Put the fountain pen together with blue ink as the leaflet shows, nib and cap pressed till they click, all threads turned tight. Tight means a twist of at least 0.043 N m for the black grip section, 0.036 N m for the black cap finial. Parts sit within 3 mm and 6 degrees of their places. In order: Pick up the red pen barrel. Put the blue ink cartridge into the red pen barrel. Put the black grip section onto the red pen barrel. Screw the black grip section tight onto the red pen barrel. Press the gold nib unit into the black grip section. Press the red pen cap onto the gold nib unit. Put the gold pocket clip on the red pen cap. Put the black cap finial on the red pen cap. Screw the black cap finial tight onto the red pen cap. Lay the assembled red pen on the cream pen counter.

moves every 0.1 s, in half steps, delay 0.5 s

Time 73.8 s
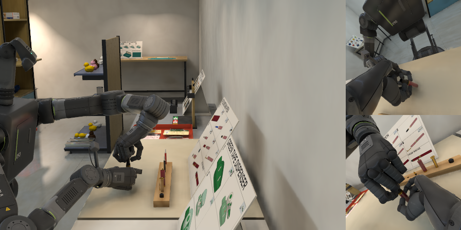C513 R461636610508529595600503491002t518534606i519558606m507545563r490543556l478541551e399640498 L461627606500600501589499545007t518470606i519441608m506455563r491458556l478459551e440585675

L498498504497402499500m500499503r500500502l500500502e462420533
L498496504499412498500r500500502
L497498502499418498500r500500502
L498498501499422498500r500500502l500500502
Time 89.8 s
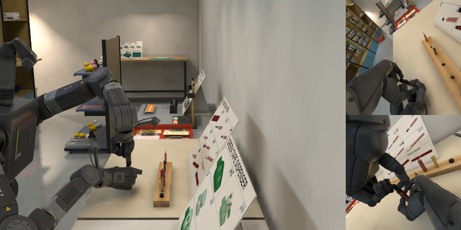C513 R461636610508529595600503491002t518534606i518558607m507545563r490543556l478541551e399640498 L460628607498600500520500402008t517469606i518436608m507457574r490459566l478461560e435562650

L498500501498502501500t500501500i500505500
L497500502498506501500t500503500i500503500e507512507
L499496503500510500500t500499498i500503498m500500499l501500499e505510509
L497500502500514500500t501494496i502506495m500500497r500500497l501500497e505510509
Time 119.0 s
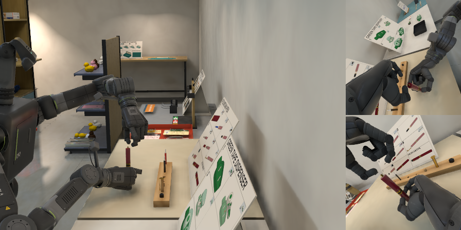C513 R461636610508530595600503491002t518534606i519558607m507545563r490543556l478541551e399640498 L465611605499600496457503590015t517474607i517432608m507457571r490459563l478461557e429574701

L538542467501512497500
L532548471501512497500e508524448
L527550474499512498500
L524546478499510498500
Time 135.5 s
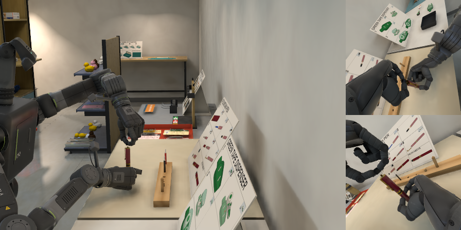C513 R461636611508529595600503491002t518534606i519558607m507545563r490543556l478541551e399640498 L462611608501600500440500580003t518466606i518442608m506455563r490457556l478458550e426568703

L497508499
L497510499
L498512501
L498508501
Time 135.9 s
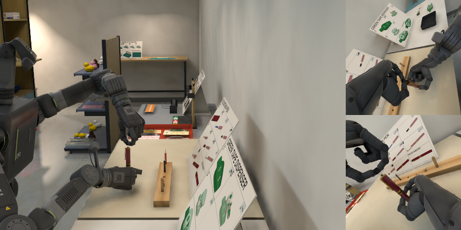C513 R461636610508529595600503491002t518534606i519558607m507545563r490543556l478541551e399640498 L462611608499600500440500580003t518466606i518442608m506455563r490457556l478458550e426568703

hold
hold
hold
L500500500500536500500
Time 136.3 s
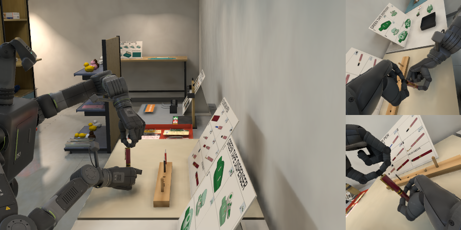C513 R461636610508529595600503491002t518534606i519558607m507545563r490543556l478541551e399640498 L462613608498600498440500580003t518466606i518442608m506455563r490457556l478458550e426570703

L499500498500574500500
L502500499500596500500
L501500497497600499500
L498500497497602499500e535540446
L495500496497602499500
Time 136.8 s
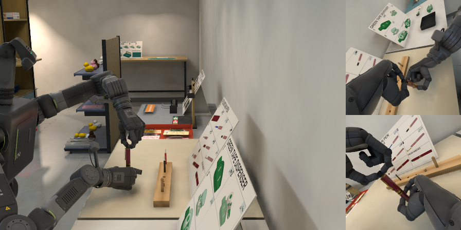C513 R461636610508529595600503491002t518534606i519558607m507545563r490543556l478541551e399640498 L462614608498600498440500580003t518466606i518442608m506455563r490457556l478458550e426570704

L495500496497604499500
L495500496497604499500e534514406
L496500498499604498500
L494500499499602498500e522492398
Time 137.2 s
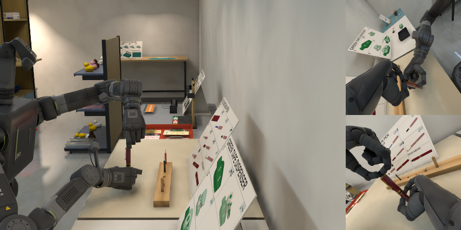C513 R461636610508529595600503491002t518534606i519558607m507545563r490543556l478541551e399640498 L462614608498600500492500600003t518466606i518442608m506455563r490457556l478458550e431580700

L494502499500604500500e511472399
L496500500500598500500t500495498i501506497e504454406
L498500501502572499500t500498499i500502499e498456431
L498498501502538499500t500501500i500499500
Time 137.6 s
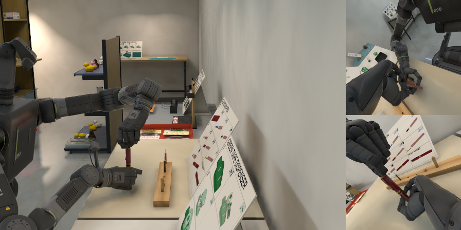C513 R461636610508529595600503491002t518534606i519558607m507545563r490543556l478541551e399640498 L462614607498600499559502581003t518466606i518442608m506455563r490457556l478458550e438585685

L498498504501514497500t500502500i500499500e499482487
L498498504499508498500t500503501i500499500
L499496503500502500500t500503501i500498500e497484495
L498496501500492500500t500504500i500496500e499492503
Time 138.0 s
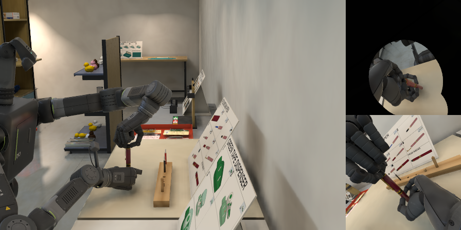C513 R461636610508529595600503491002t518534606i519558607m507545563r490543556l478541551e399640498 L461614607497600499597503525003t518466606i518442608m506455563r490457556l478458550e440580667

L498496501502454499500t500502500i499496500e498494539
L499498503503414501500i499497500m500500502r500501501l500501501
L503496505503390501500t500499500m500501506r500501502l501503503e485492603
L503496505501382502500r500502506l500501504
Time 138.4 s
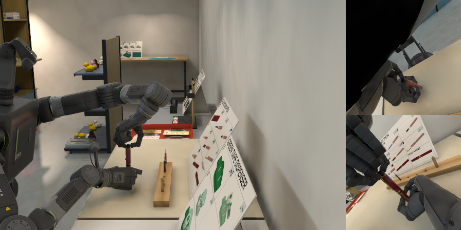C513 R461636610508529595600503491002t518534606i519558607m507545563r490543556l478541551e399640498 L461614607498600499600502507005t518468606i518441608m506455563r490457556l478458550e440576663

L500496504500382500500m500500506r500501504l500501503e467480611
L499498503500380500500m500500506r500503504l501501506
L499496503500382500500r500501505l501501504e451452589
L499496503500382500500m500500502l501500504
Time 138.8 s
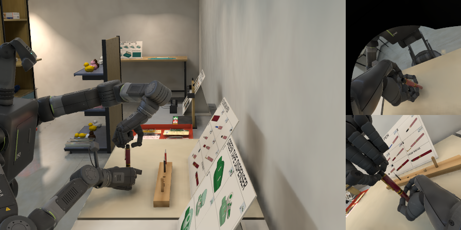C513 R461636610508529595600503491002t518534606i519558607m507545563r490543556l478541551e399640498 L461614606498600500594502534011t518471607i518436608m506455563r490457556l478458551e439575669

L498496504500392500500m500500501r500499503e442416543
L498496504500398500500m500500501
L499496503500406500500
L498498501500410500500e441384454
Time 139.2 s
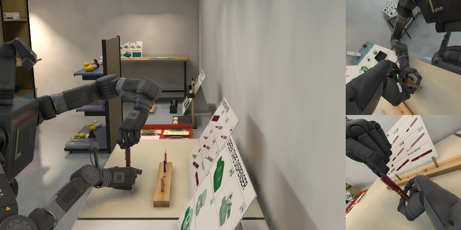C513 R461636610508529595600503491002t518534606i519558607m507545563r490543556l478541551e399640498 L462614607498600501541500591010t518471607i517436608m506456571r490459561l478461555e433571691

L496498500502412499500e431370418
L497496502502412499500
L497498502503408501500
L498498504503404501500e461442397
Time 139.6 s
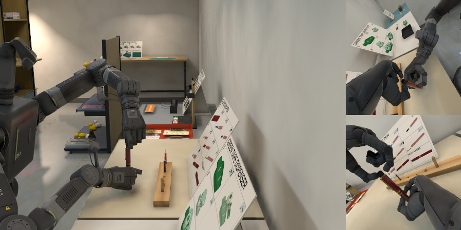C513 R461636610508529595600503491002t518534606i519558607m507545563r490543556l478541551e399639498 L462614608497600500467499594010t518471606i517436608m506457573r490460566l479461559e422556700

L497498502503394501500e498482419
L497498502502386499500e532516438
L496498500502382499500e557538444
L494500499503382501500e573556446
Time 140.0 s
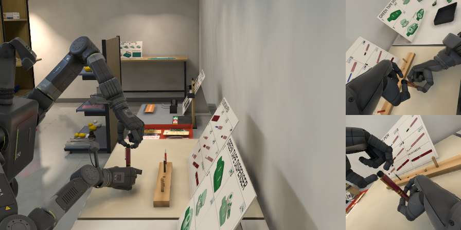C513 R461636610508529595600503491002t518534606i519558607m507545563r490543556l478541551e399640498 L462614608497600499419498559010t518471606i517436608m506457574r490460566l479461559e410532686

L494500499504382502500e572564442
L494500499502382503500
L493500497502382503500e550564436
L492498495501382502500e564588456
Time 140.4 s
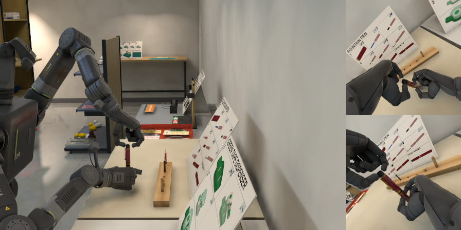C513 R461636610508529595600503491002t518534606i519558607m507545563r490543556l478541551e399640498 L461614608498600499400498492010t518471606i517436608m506457574r490460566l479461559e407526670

L494502499502382503500e569604472
L497500502502394503500
L497500502502436503500e513530476
hold
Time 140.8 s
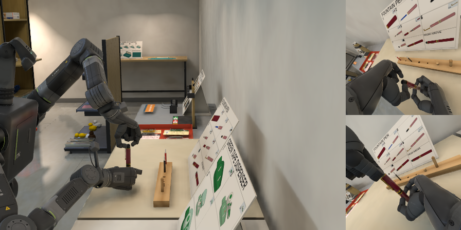C513 R461636610508529595600503491002t518534606i519558607m507545563r490543556l478541551e399640498 L461614608499600499437498423010t518471606i517436608m506457574r490460566l479461559e419537658

hold
L497498502498500501500
hold
Lt499499500i500502500
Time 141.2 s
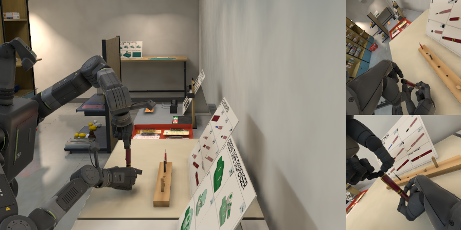C513 R461636610508529595600503491002t518534606i519558607m507545563r490543556l478541551e399640498 L461614607499600499510499400010t518471606i517436608m506457574r490460566l479461559e430552650

Rt501520489 L498500501500498500500t500495500i501505500
L498500501502494499500t500495500i501505500
Lt500496500i501506500
L498498501500500500500i500501500
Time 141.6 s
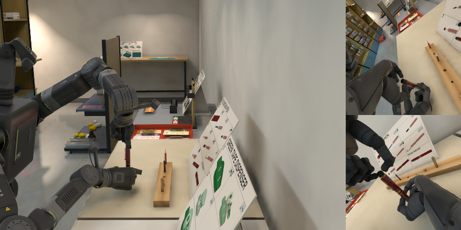C513 R461636610508529595600503491002t518534606i519558607m507545563r490543556l478541551e399640498 L460613607499600500520500402010t518471606i517436608m506457574r490460566l479461559e430553649

L497498502500506500500t500501499i500502498
L497498502500508500500t500498498i500504497m500500498r500500498l500500498
L499498503500512500500t500496497i501507496m500500497r500500497
L499498503498518501500m500500497l501500497
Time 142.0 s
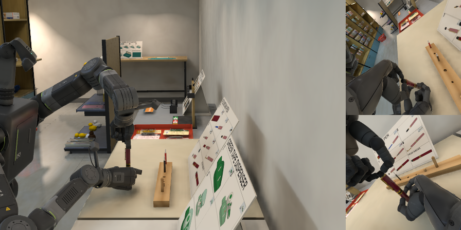C513 R461636610508529595600503491002t518534606i519558607m507545563r490543556l478541551e399640498 L460614607499600500522500403004t518467607i518439608m506457574r490460566l479461559e430553648

L499498503497546499500t500494497i501507497m500500497r500500497e507504526
L498498504497580499500m500500497r500500497l501499498e491476536
L499498506497604499500t501494498m500500497l500500498e479456546
L499498506499612498500m500500497r500500497l500500498
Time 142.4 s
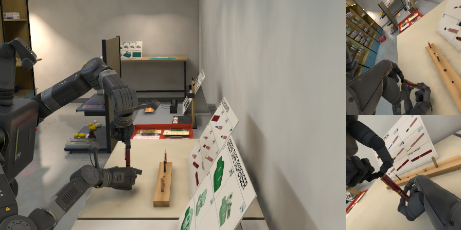C513 R461636610508529595600503491002t518534606i519558607m507545563r490543556l478541551e399640498 L460614607499600500520501402004t518467606i518441608m506457574r490460565l479461559e430553648

L500498504497614499500
L502498503498614501500t501494497m500500497r500499497l500499498
L502498503498614501500
L501500502497612499500
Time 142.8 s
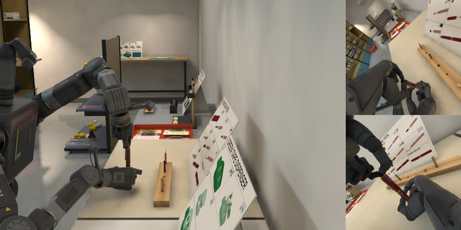C513 R461636610508529595600503491002t518534606i519558607m507545563r490543556l478541551e399640498 L460614607498600499490499401002t517466605i518442607m506456569r490460561l479460556e430552653

L501500502497612499500m500499498r499499499l500499498e494534609
L501500502497612499500
L501500502497612499500
L501500502497610499500r500499499e491558585
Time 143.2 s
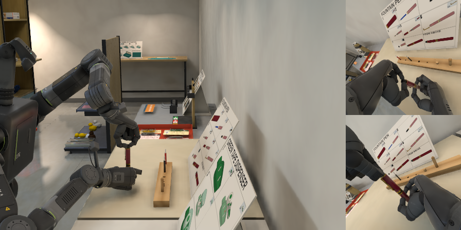C513 R461636610508529595600503491002t518534606i519558607m507545563r490543556l478541551e399640498 L461614608498600499429498429002t518466606i518442608m506456567r490460559l479460554e427546667

L502500499498606501500
L501498497497600502500
L501498497497596502500
L501498497497598499500e529600506
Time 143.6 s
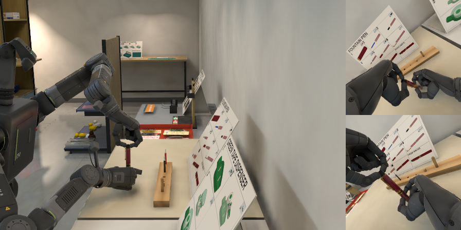C513 R461636610508529595600503491002t518534606i519558607m507545563r490543556l478541551e399640498 L461614608498600500401498510002t518466606i518442608m506456563r490458557l478459551e426553688

L499500498497604499500
L499500498498608501500
L498500497498612501500
L495500496497614499500
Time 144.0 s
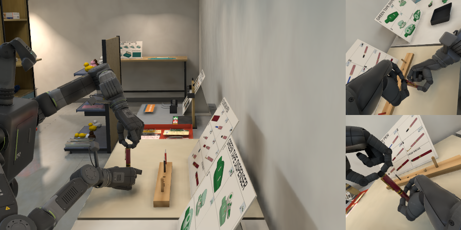C513 R461636610508529595600503491002t518534606i519558607m507545563r490543556l478541551e399640498 L462614607498600501433498574003t518466606i518442608m506455563r490458556l478459551e426564701

L495500496497616499500e536516405
L494500499500616500500
L494498499500616500500e524486387
L494500499500616500500e515466387
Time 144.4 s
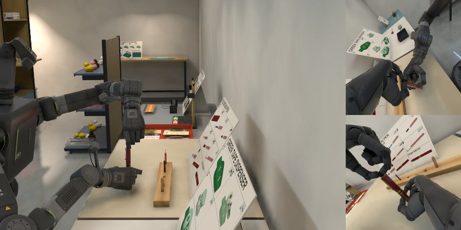C513 R461636610508530595600503491002t518534606i519558607m507545563r490543556l478541551e399640498 L462614607498600500496500600003t518466606i518442608m506455563r490458556l478459551e432581699

L496498500501610497500t500495498i501505498e504444399
L497498502502576499500t500498499i500502499e498452428
L498496504503538498500t500501500i500499500
Lt500502500i500499500e498482485
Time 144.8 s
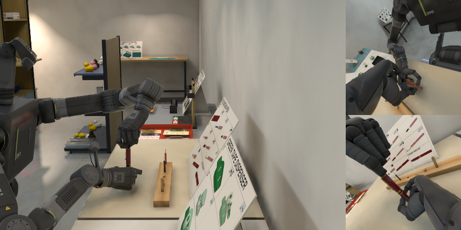C513 R461636610508529595600503491002t518534606i519558607m507545563r490543556l478541551e399639498 L462614607498600499567502574003t518466606i518442608m506455563r490458556l478459551e438586682

L499498503502496499500t500503501i500498500
L500498500502456499500t500503501i500498500
L501500502502414499500t500503500i500496500e494500579
L501498506503388501500t500501499m500500501r500500501l500500501
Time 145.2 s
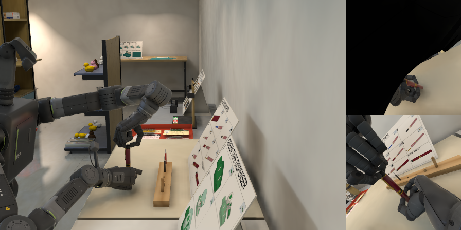C513 R461636610508529595600503491002t518534606i519558607m507545563r490543556l478541551e399640498 L461614606498600499598502518003t518466606i518442608m506455563r490458556l478459551e440578664

L501496506501380502500i499497500m500501505r500500503l500500503e477488615
L500496504500380500500t499500500m500500506r500501503l500501503
L499498503500380500500m500500506r500502507l501502505e457468606
L499496503500382500500m500500506l500501503
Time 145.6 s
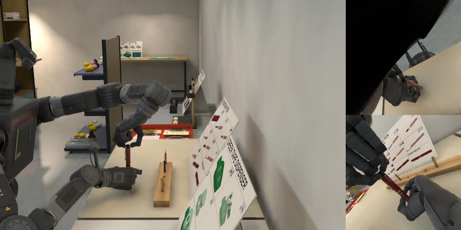C513 R461636610508529595600503491002t518534606i519558607m507545563r490543556l478541551e399640498 L461614606498600500598502519007t518469607i518439608m506455563r490458556l478459551e440577665

L500496504502382499500l500500503e444432569
L499496506502390499500r500500502l500500502
L498496504499400498500r500500502e446404515
L497500502499406498500m500500501
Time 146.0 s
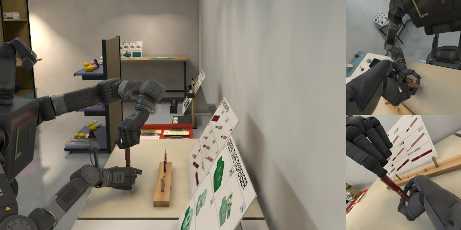C513 R461636610508529595600503491002t518534606i519558607m507545563r490543556l478541551e399640498 L462614607498600501557500582010t518470606i517436608m506456567r490458559l478459553e436575686

L498498501499410498500l501500501e444386459
L497496502502412499500
L497496502502410499500
L497498502502408499500l500501501e467430419
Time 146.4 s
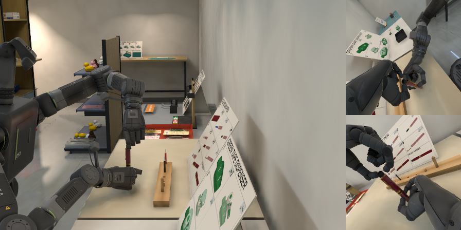C513 R461636610508530595600503491002t518534606i519558607m507545563r490543556l478541551e398639498 L462614607498600501482498598010t517470606i517435608m507456573r490460564l478460557e426563700

L497498502502402499500e497468429
L497498502503394501500e527502437
L498498501501386502500e544522431
L496500500503382501500e548530421
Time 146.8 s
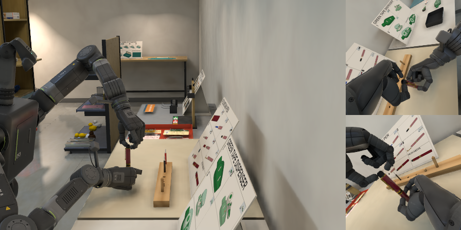C513 R461636610508529595600503491002t518534606i519558607m507545563r490543556l478541551e399640498 L462614608498600500428499569010t517470606i517435608m507456574r490460566l479460559e415541694

L493500500503382501500
L492498498503382501500
L493498497503382501500
L493500497501382502500e537550426
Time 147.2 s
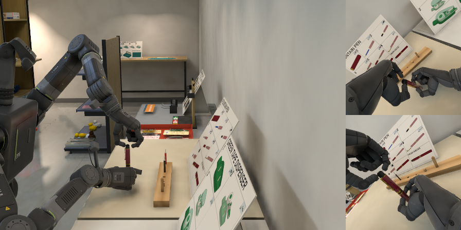C513 R461636610508529595600503491002t517534606i519558607m507545563r490543556l478541551e399640498 L461614608498600500400498510010t517470606i517435608m507456574r490460566l479461560e413533680

L493500497501382502500e561586453
L496500500502384503500e562596471
L497500502502400503500e535562469
L496500500501440502500
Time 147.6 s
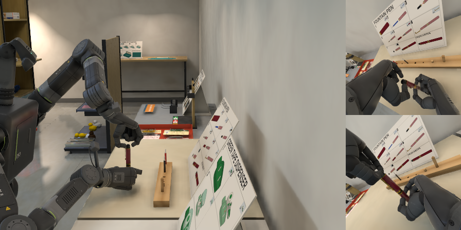C513 R461636610508529595600503491002t518534606i519558607m507545563r490543556l478541551e399640498 L461614608499600499418499443010t517470606i517435608m507456574r490460566l479461560e420537663

hold
hold
L499498503498500501500
Lt500499501i500502500
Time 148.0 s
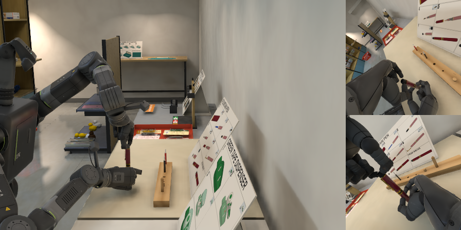C513 R461636610508529595600503491002t517534606i519558607m507545563r490543556l478541551e399640498 L461614607500600499494499400010t517470606i517435608m507456574r490460566l479461560e429550651

L498498501500496500500t500495500i501505500
L496498500500494500500i501505500
Li501505500
L497500502500502500500i500505500
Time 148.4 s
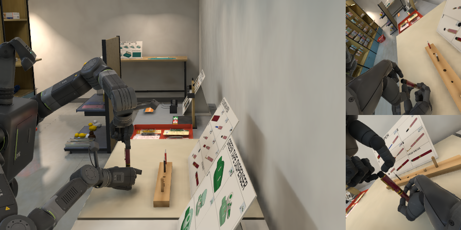C513 R461636610508529595600503491002t517534606i519558607m507545563r490543556l478541551e399639498 L460614607499600500520500402010t517470606i517435608m507456574r490460566l479461560e430553649

L499500503500506500500t500502500i500502499
L499498503500508500500t500499498i500503497m500500499r500500498l500499499
L498498501500512500500t501496497i501505496m500500497r500500497l501500497
L497498502500518500500t501494497l501499497
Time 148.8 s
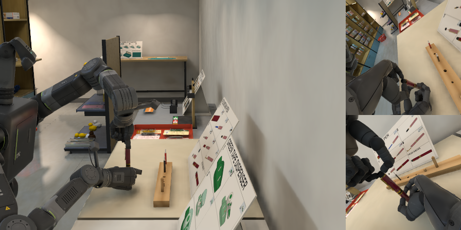C513 R461636610508529595600503491002t517534606i519558607m507545563r490543556l478541551e399639498 L460614607499600500523500403005t517467606i518439608m507456574r490460566l479461560e430553649

L498498504500548500500t500494498i501507498m500500497r500500497e505502523
L500498504497584499500m500500497r500500497l501500498e493480539
L501498506497608499500t500494498m500500497l500500498
L500498504497614499500m500500497r500500497l500500498e484466562
